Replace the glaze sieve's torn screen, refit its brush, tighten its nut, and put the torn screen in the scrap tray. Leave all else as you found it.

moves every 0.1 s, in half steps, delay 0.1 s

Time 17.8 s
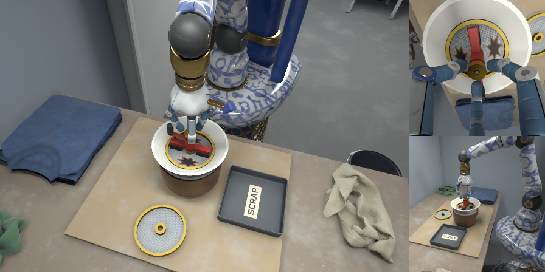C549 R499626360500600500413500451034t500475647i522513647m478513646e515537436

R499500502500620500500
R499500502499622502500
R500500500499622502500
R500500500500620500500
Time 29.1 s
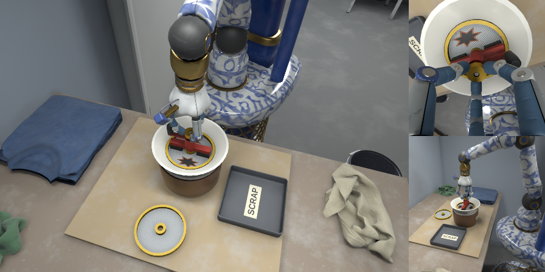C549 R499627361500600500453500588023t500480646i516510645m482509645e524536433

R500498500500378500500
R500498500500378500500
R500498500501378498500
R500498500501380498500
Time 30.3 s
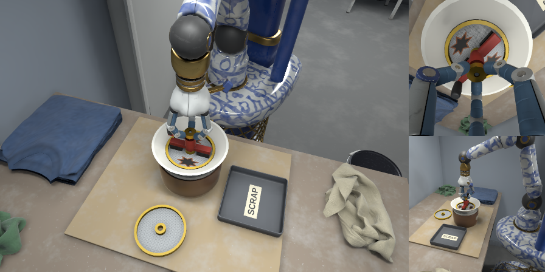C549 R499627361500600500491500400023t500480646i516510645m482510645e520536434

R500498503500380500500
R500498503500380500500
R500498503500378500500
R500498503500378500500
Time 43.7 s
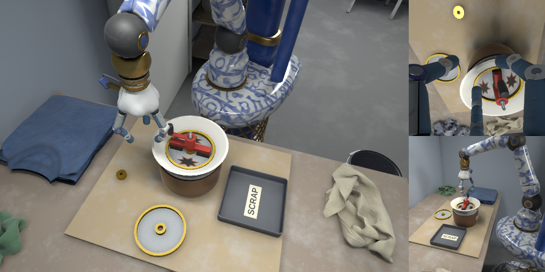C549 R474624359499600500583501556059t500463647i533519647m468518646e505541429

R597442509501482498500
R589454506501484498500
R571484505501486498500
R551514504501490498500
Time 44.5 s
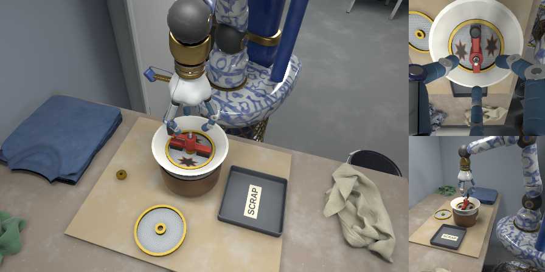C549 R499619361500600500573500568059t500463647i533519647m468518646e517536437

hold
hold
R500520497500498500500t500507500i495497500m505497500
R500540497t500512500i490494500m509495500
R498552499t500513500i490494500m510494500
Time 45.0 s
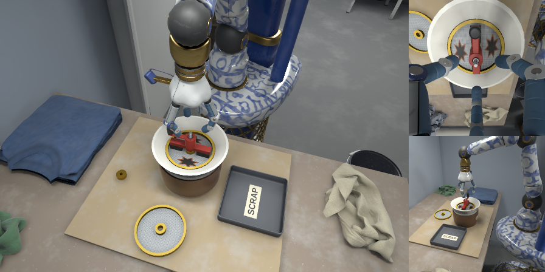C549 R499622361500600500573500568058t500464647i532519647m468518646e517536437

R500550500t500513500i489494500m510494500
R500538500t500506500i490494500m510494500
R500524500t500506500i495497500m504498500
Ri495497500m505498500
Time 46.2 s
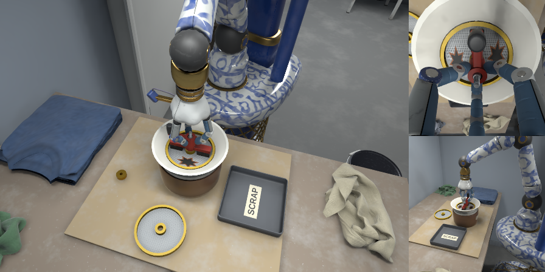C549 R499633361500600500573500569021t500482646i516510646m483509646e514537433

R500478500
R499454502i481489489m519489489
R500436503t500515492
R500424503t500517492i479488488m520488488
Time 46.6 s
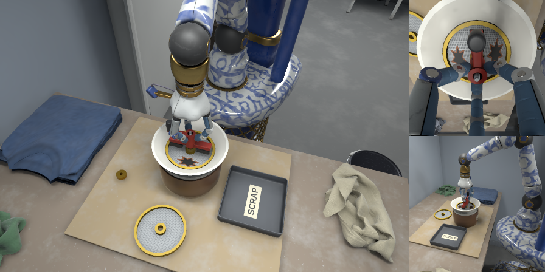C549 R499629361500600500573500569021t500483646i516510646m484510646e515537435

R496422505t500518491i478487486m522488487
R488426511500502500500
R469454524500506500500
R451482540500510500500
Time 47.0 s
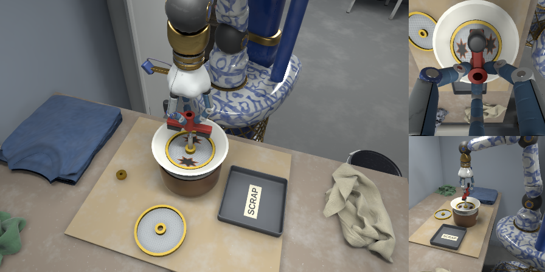C549 R498615361500600500573500569021t500483646i516510646m484509646e518535439

R430512556501514498500
R414528569500516500500
R406538575500518500500
R407542576500518500500
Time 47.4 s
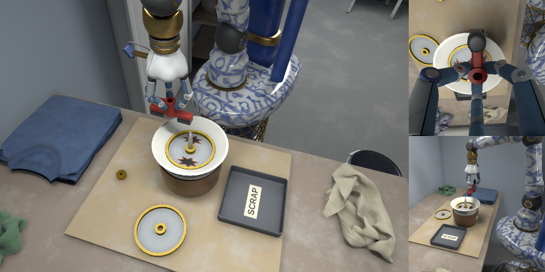C549 R484614373500600500579500561021t500483646i516510646m484509646e519534444

R412554570502516501500
R422572562502514501500
R442594548502510501500
R460610532502508501500
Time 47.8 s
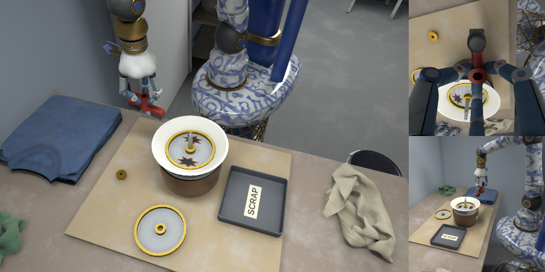C549 R465626387501600500586499551021t500483646i516510646m484509646e515535445

R480618515
R493616505
R502598501e464520462
R503574500
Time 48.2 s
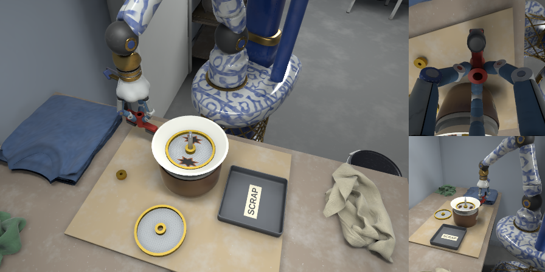C549 R459650392501600500588499548021t500483646i516510646m484509646e504538439

R503548497
R501530498
R501514498499500502500
hold
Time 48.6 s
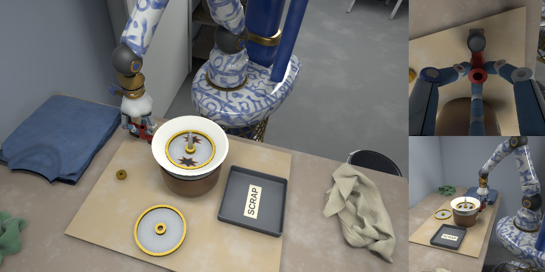C549 R460662392501600500588499548021t500483646i516510646m484509646e499542434

hold
R500500500t500513493i482490490m517491490
Rt500505498i494496497m506497497
Rt500499500i501500500m499500500
R500498500t500499500i501501500m499500500
Rt500498500i501501500m499500500
R500494500t500498500i501501500m499501500
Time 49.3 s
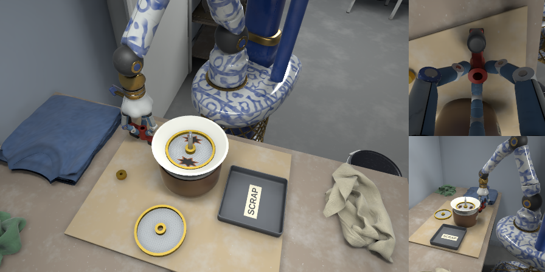C549 R460662392500600500588500548025t500481646i518511646m482511646e499541434

R501478498t500493500i505502500m495503500
R501456498t500488500i510505500m490506500
R501430498t500484500i514508500m486508500
R504408498t500482500i516509500m483509500
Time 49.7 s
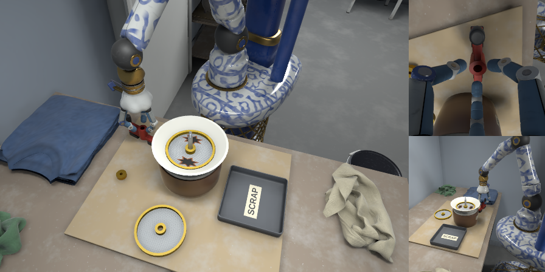C549 R460655392500600500588500548040t500472646i524514646m476514646e502540436

R519396487t500484500i515508500m485508500
R537398471i510505500
R557416454
R573434441t500498500
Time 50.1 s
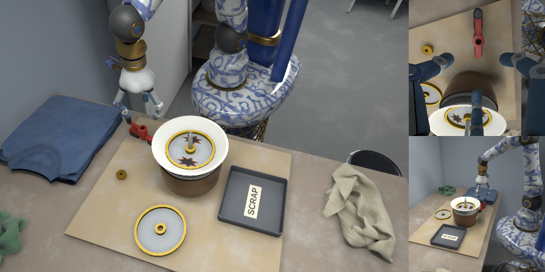C549 R464637389500600500588501548074t500455646i539522646m461522646e512536443

R583446432
R586454429
R586458429
R583460432498498499500
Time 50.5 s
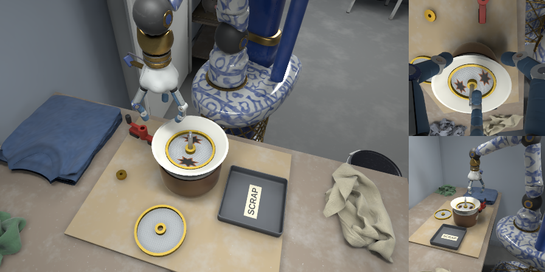C549 R483623374499600500588500548078t500453646i541523646m459523646e517535443

R573472441
R560486454
R539508470
R518522484
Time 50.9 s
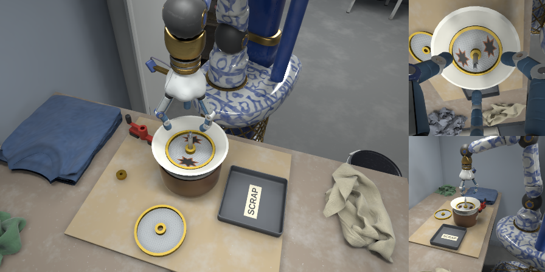C549 R496618363500600500587500549078t500453646i541523646m459523646e518535439

R506518492
hold
hold
hold
R499520502t500503500i497499500m502499500
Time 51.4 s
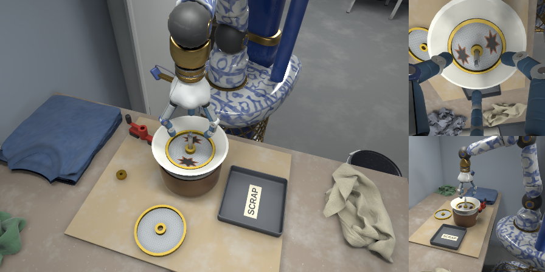C549 R499621361500600500587500549078t500453646i541523646m459523646e518536437

R499544502t500508500i493496500m507496500
R500562500t500512500i490494500m510494500
R500568500t500512500i490494500m510494500
R502566501t500512500i490494500m510494500
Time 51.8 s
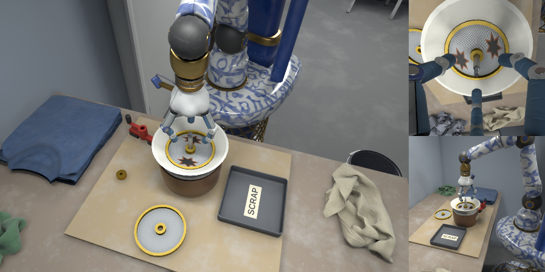C549 R499629361500600500587500549065t500460647i535520646m464520646e516537435

R502558501500500500500t500512500i490494500m510494500
R500542500t500512500i490494500m510495500
R500526500t500511500i490494500m510495500
R500512500t500505500i496498500m509495500
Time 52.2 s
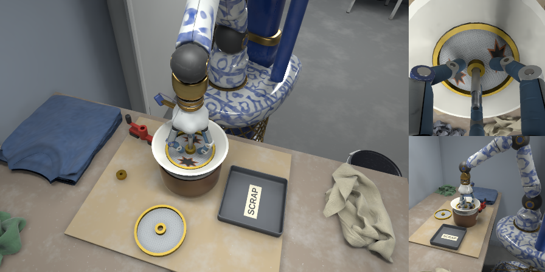C549 R499642361500600500587500549038t500475647i524514647m476514646e514539430

Ri495498500m504498500
Rt500501500i499499500
Rt500507498i492496497m506496497
Rt500513494i486492492m514492492
Rt500517492i481489489m519489489
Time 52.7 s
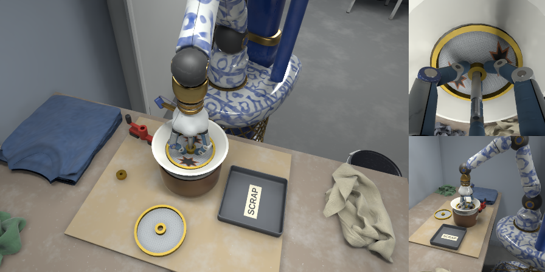C549 R499643361500600500587500549023t500481647i517510646m483510646e513539430

hold
Ri483490490
R500496500
R500478500
R500458503
R500438503
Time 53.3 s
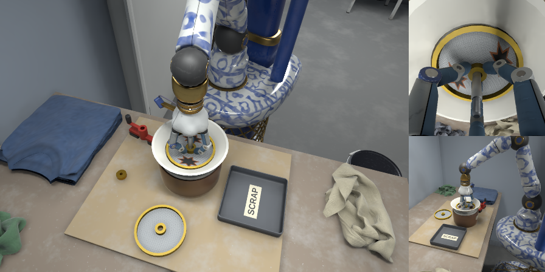C549 R499642361500600500587500549021t500482646i516509645m484510646e514539430

R502428501
R502422501
R503424500
R512432495500504500500
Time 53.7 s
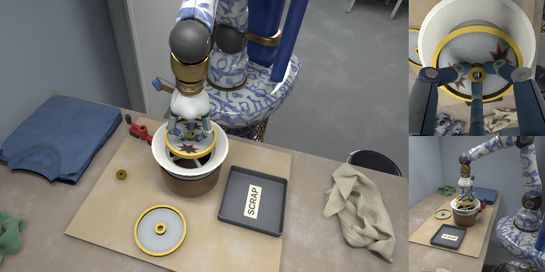C549 R499629361500600499587500549021t500482646i516509645m483510646e517536436

R524444487500510500500
R546474476501520498500m517488490
R565504466501528498500
R584524456500534500500
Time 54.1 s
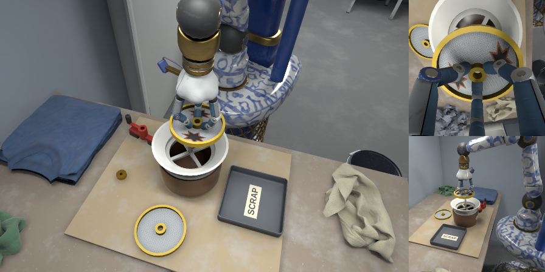C549 R505616358500600500591500542021t500482646i516509645m484510646e519536437

R598534452500540500500
R602540450500542500500
R601544449500542500500
R592556452498538499500
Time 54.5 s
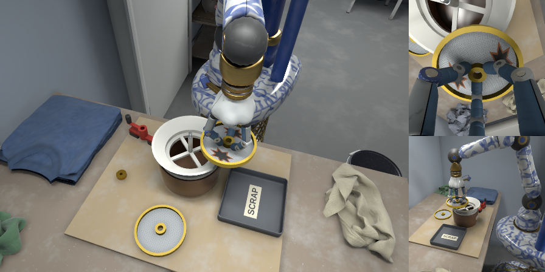C549 R524623349500600501599500515021t500482646i516509645m483510646e520539427

R580574460498532499500
R558594471498524499500
R538606480497516500500
R518604491498508499500
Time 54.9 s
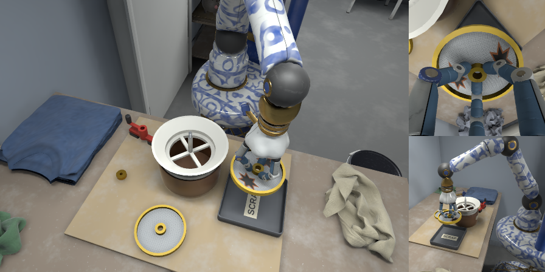C549 R541638340500600501600500492021t500482646i516509645m483510646e524545414

R504592498498504499500e508526465
R497566500
R499540502
R499518502
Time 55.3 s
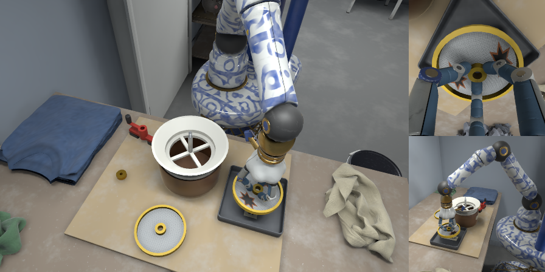C549 R544657339500600500599500488021t500482646i516509645m483510646e526551405

hold
hold
hold
hold
R499514502i484490491
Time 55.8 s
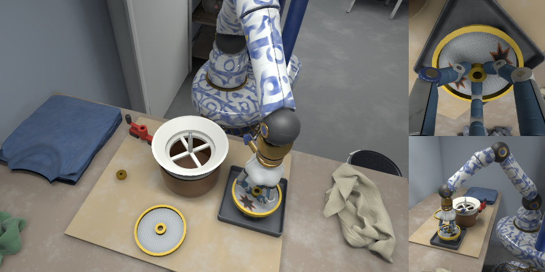C549 R544660339500600500599500488021t500482646i516509645m483510646e526552405

R499532502
R500540500
R500540500
R500532500
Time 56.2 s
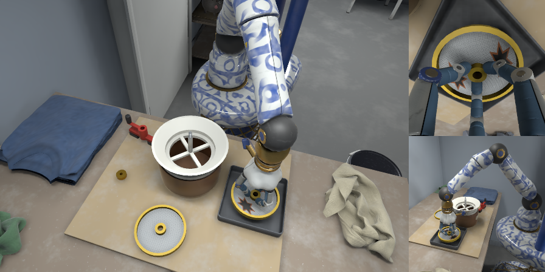C549 R544665339500600500599500488021t500482646i516509645m483510646e526554402

R500520500
R500508500
R499504502
hold
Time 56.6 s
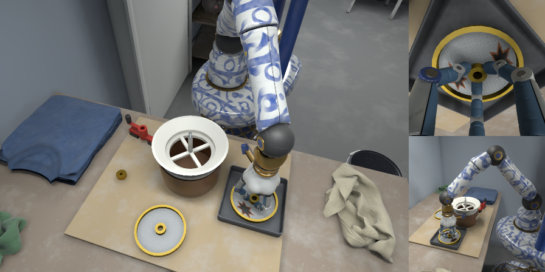C549 R544670339500600500599500488021t500482646i516509645m483510646e526556400

hold
Rt499511495i488492494m513490493
R500502500t500504498i496497498m505497498
Rt500499500i501500500m499500500
Rt500499500i501501500m499501500
R499500502t500498500i501501500m498501500
R499496502t500498500i502501500m498501500
R500480500t500493500i505503500m495503500
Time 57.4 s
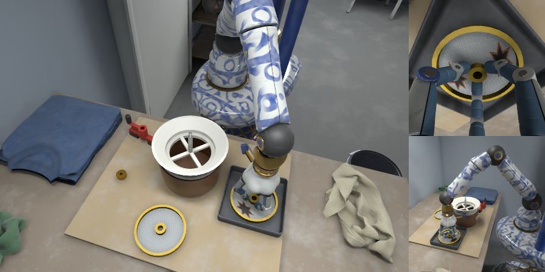C549 R544670339500600500599500488026t500480646i518510646m481511646e526556400

R500458500t500488500i510506500m490506500
R497430500t500484501i514508501m487507501
R491410498
R478400492
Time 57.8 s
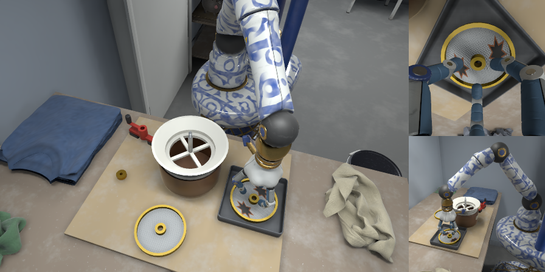C549 R543659339500600500599500488050t500467646i528516646m471517646e525552404

R459400484
R432418475
R412442468
R399468462
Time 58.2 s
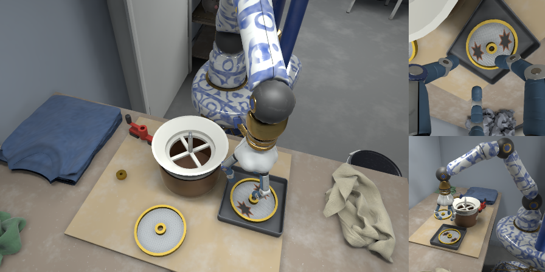C549 R533640335500600500599500488059t500463647i533519647m468519647e522548410

R393486460
R390496460
R387500460
R388508459
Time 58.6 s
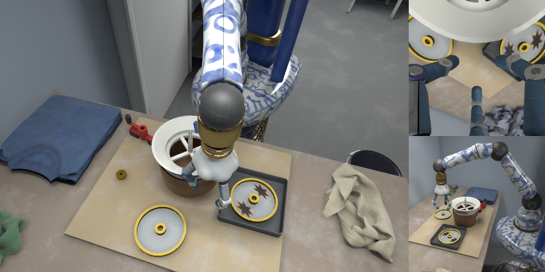C549 R513637327501600500599499488059t500463647i533519647m467519647e514552406

R393518460499498502500
R405540464
R418562470
R441580480
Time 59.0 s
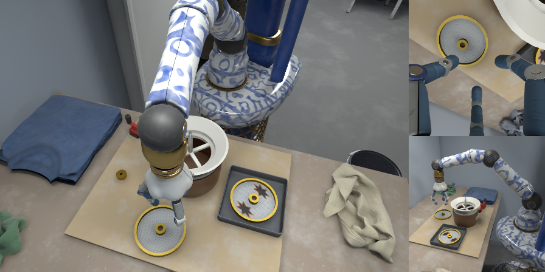C549 R488643318501600500599500489059t500463647i533519647m467519647e504563398

R465586486
R485572493
R495550496
R500524500
